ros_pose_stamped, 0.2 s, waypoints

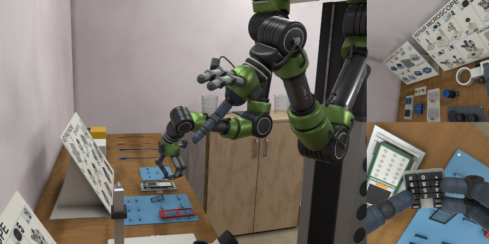R 481 -254 61, -3 7 -100, -32 94 8, 27, tips 0 -23 130, 12 21 131, -12 21 131. L 702 348 432, 90 24 -37, -19 -55 -81, 126, tips 0 75 145, 12 -74 147, -12 -74 147. Base. Camera 1049 942 557, -45 -87 -21, -89 45 3
right_pose: {position: {x: 0.4811, y: -0.2537, z: 0.0606}, orientation: {x: 0.163, y: -0.986, z: -0.039, w: 0.010}}
right_gripper: {position: 0.0268}
right_thumb: {thumb_x: 0.0000, thumb_y: -0.0228, thumb_z: 0.1296}
right_index: {index_x: 0.0115, index_y: 0.0210, index_z: 0.1308}
right_middle: {middle_x: -0.0115, middle_y: 0.0211, middle_z: 0.1306}
left_pose: {position: {x: 0.7025, y: 0.3480, z: 0.4322}, orientation: {x: -0.761, y: 0.326, z: -0.441, w: 0.346}}
left_gripper: {position: 0.1261}
left_thumb: {thumb_x: 0.0000, thumb_y: 0.0752, thumb_z: 0.1454}
left_index: {index_x: 0.0115, index_y: -0.0741, index_z: 0.1465}
left_middle: {middle_x: -0.0115, middle_y: -0.0741, middle_z: 0.1465}
base: {forward: 0.0000, left: 0.0000, turn_left: 0.000}

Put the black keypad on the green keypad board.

right_pose: {position: {x: 0.4800, y: -0.2873, z: 0.0533}, orientation: {x: -0.024, y: -1.000, z: -0.006, w: 0.008}}
right_gripper: {position: 0.0119}
right_thumb: {thumb_x: 0.0000, thumb_y: -0.0196, thumb_z: 0.1285}
right_index: {index_x: 0.0115, index_y: 0.0183, index_z: 0.1299}
right_middle: {middle_x: -0.0115, middle_y: 0.0185, middle_z: 0.1296}
left_pose: {position: {x: 0.7028, y: 0.3479, z: 0.4325}, orientation: {x: -0.760, y: 0.327, z: -0.441, w: 0.348}}
base: {forward: 0.0004, left: -0.0002, turn_left: 0.000}
